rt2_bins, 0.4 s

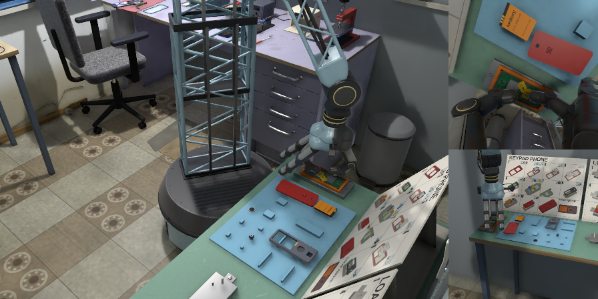R 647 147 39, 0 0 -100, -49 -87 0, 20, tips 0 -23 157, 30 115 165, 0 21 160, -30 125 156. Camera 1421 -355 798, -77 20 -61, 26 97 0

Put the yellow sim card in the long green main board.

0 127 128 120 126 126 128 222 128 128 128 128 129 128 128 128 128 128 128 128
